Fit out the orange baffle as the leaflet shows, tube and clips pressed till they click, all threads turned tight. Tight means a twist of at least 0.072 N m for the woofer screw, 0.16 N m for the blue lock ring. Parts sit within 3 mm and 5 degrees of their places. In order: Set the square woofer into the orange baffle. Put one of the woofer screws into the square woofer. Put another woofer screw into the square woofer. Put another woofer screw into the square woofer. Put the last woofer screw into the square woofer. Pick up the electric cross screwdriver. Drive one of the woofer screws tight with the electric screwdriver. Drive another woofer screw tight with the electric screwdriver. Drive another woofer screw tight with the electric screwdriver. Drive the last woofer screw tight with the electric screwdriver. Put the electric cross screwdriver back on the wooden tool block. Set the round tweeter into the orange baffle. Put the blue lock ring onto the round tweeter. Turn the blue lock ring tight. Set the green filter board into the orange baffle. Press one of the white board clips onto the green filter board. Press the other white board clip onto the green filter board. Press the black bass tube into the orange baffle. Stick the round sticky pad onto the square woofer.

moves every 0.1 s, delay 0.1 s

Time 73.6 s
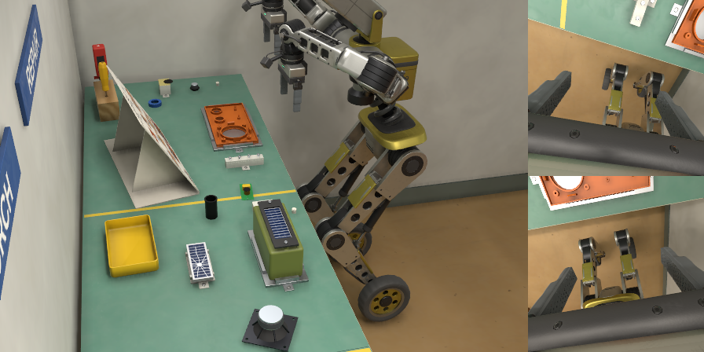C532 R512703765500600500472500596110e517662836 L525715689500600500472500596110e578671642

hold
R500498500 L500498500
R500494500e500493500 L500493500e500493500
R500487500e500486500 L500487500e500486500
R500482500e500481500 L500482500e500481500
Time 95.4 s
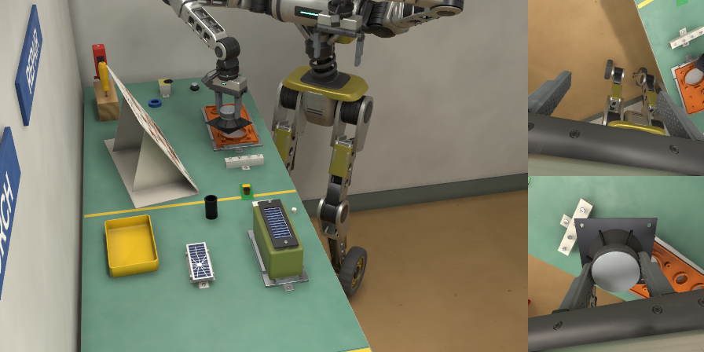C532 R478736707500600500416500555056e436653758 L556676675500600500412500547110e627632680

R504517538500530500500
R505521542501532500500
R505521540501529500500
R504519530500518500500e491521517
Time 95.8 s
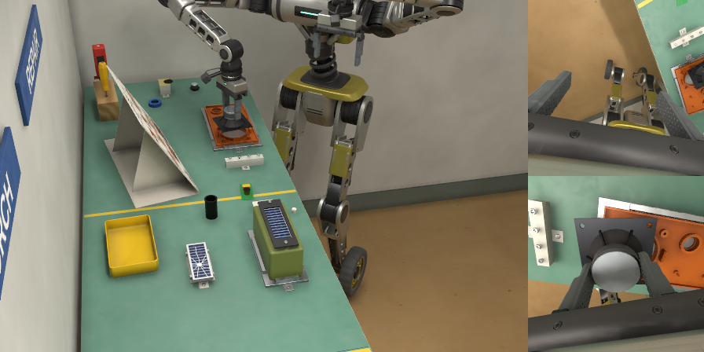C532 R480745725500600500451499587056e431658766 L556676675500600500412500547110e627632680

R503516519e494519511
R501509509e498509504
Re500500500
hold
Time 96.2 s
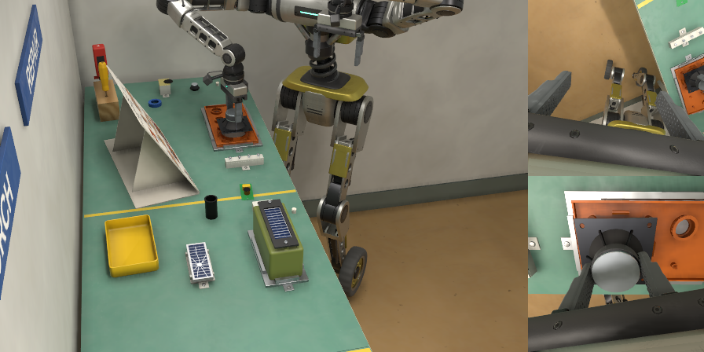C532 R481750730500600500456500590056e430663769 L556676675500600500412500547110e627632680

hold
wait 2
R500499501
hold
hold
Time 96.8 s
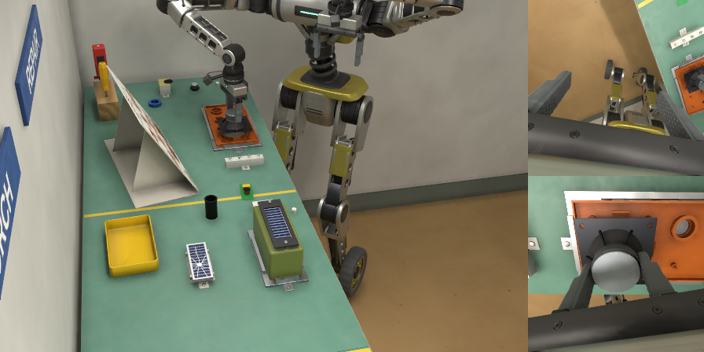C532 R481750730500600500456500590056e430663769 L556676675500600500412500547110e627632680

hold
R500500501
R499501503500501500500
R499502504
R499503503e498506505
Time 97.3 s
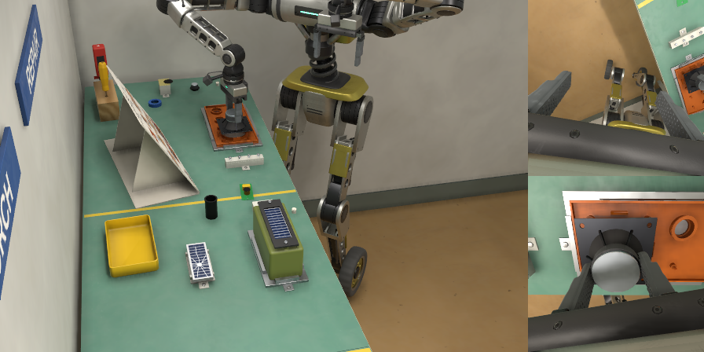C532 R481751731500600500457500590056e430663770 L556676675500600500412500547110e627632680

R500503502e498509505
R500502501e499507503
R500501500e499504502
R500501500e500504501
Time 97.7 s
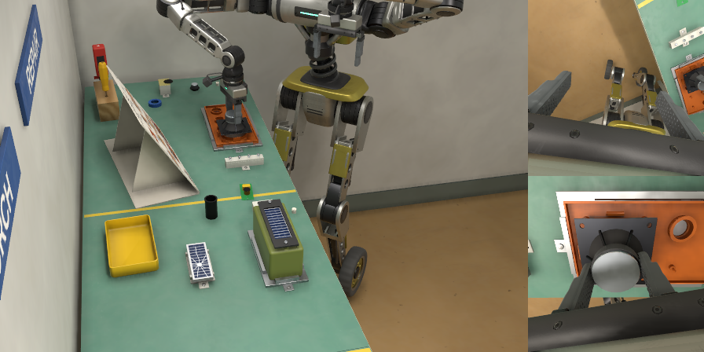C532 R481753732500600500457500590056e429666771 L556676675500600500412500547110e627633680

R500502500e500502500
R500501500
R500501500
R500502500
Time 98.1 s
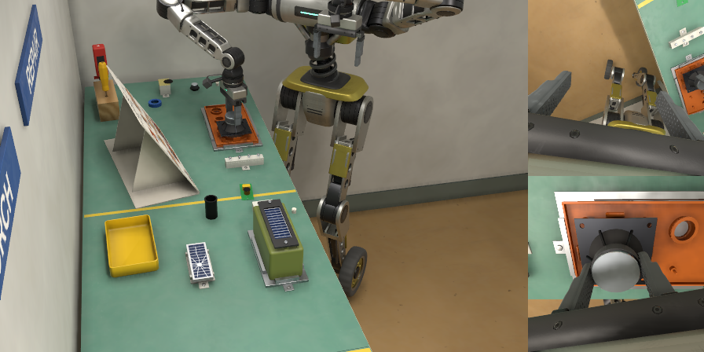C532 R480754732500600500457500590056e429667771 L556676675500600500412500547110e627633680

R500502500
R501502500
R501503500
R500503500
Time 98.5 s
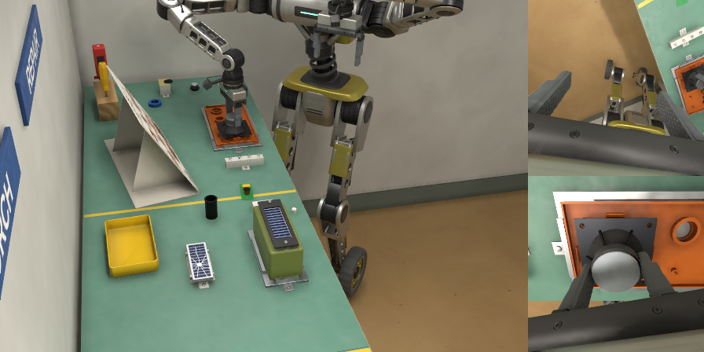C532 R480755732500600500457500590056e429668771 L556676675500600500412500547110e627633680

R500502500
R500502500
R500502500
R500502500
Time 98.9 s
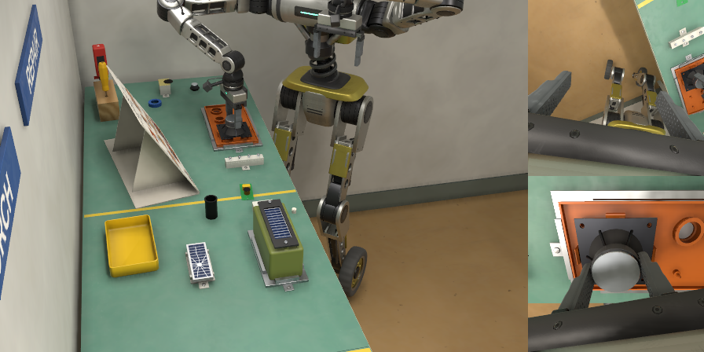C532 R481757732500600500457500590056e429669770 L556676675500600500412500547110e627633680

R500499500
hold
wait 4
R500500501500500500516
hold
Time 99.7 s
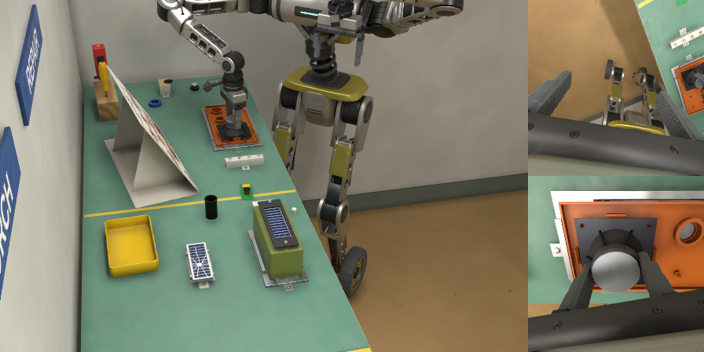C532 R480757732500600500457500590056e429669771 L556676675500600500412500547110e627633680

hold
R500500500
R500499500
R500491500
R500481499500500500493
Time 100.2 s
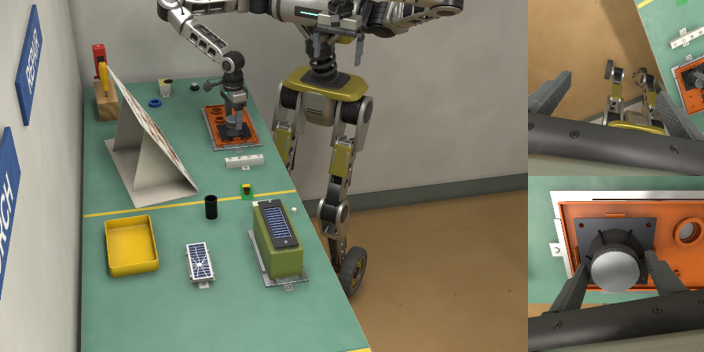C532 R481757732500600500457500590072e429669771 L556676675500600500412500547110e627633680

R500474494500496500500
R500472488500491500490
R499481474501488500500
R499493459501486500489
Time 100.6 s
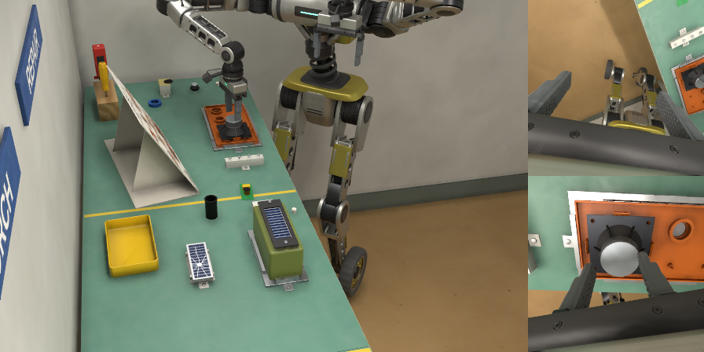C532 R481746729500600500451500587055e429664772 L556676675500600500412500547110e627633680

R499506451500483500500
R499515449499482500488e517504462
R499519449500482500500e518509464
R499522449500482500492e520516465
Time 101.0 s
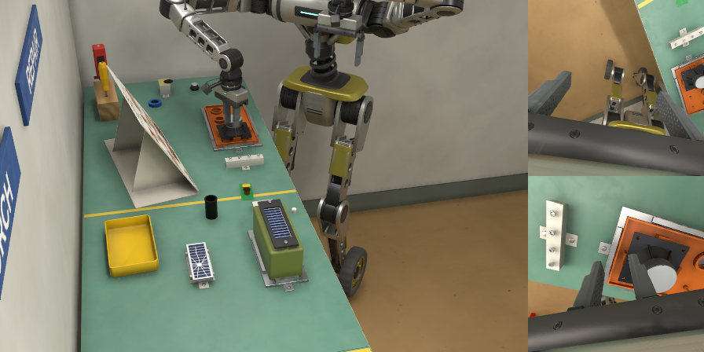C532 R480748709500600500431500573032e435664757 L556676675500600500412500547110e627632680

R499525454499485500500e521518469
R498525461499489500500
R498522474499494500500
R499517486499498500500
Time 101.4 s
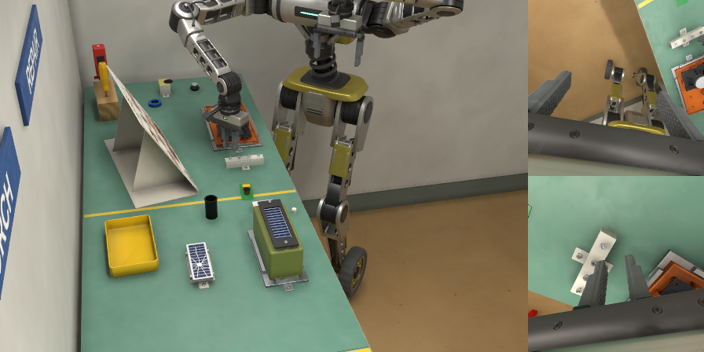C532 R479758689500600501417499555024e444671743 L556676675500600500412500547110e627633680

R500510495
hold
hold
R499500500
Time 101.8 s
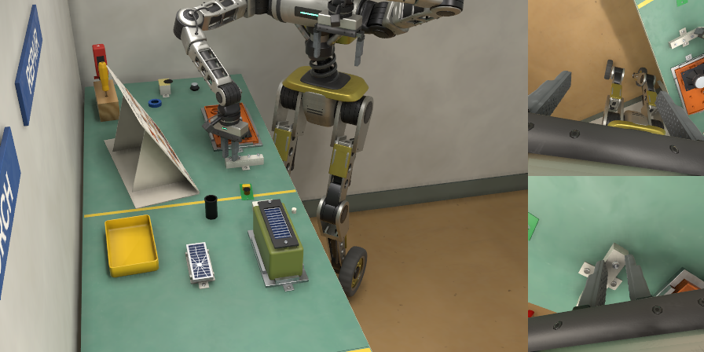C532 R479762686500600500416500554024e446675741 L556676675500600500412500547110e627633680

R499501500500500500493
hold
R500500500
R500500500500500500483
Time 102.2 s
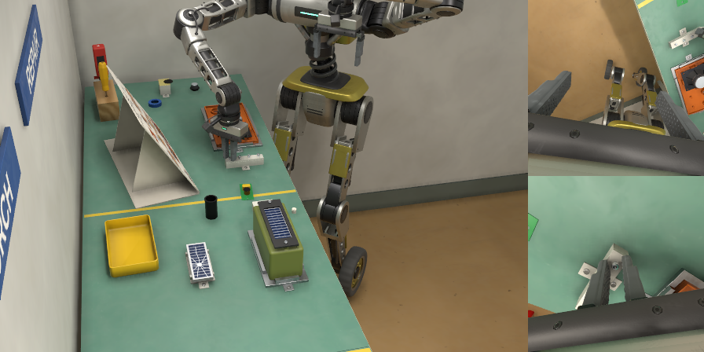C532 R479763686500600500416500554017e446675741 L556676675500600500412500547110e627633680

hold
hold
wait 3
R500492501
R499484505
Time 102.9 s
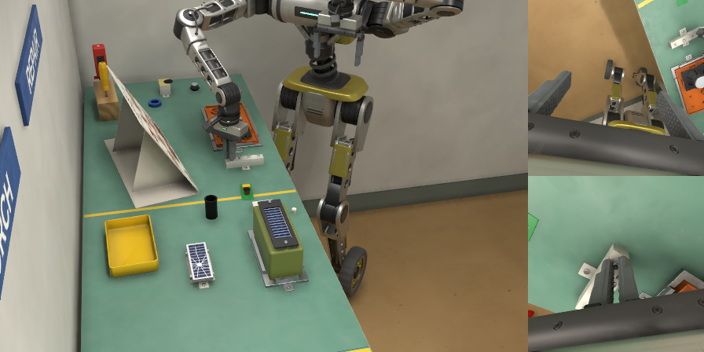C532 R479762686500600500416500554008e446675741 L556676675500600500412500547110e627633680

R496482517
R494485531
R490488543
R489492551
